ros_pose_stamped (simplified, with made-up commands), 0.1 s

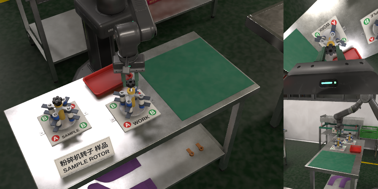R 628 -227 871, 0 0 -100, -50 -87 0, 33. Base. Camera 1450 -664 1802, -59 35 -73, 54 84 -3
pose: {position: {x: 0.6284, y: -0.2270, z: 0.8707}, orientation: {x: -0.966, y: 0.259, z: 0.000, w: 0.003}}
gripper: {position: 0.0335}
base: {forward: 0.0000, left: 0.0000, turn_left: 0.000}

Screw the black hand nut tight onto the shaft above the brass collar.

pose: {position: {x: 0.6278, y: -0.2274, z: 0.8668}, orientation: {x: -0.966, y: 0.259, z: 0.000, w: 0.003}}
gripper: {position: 0.0000}
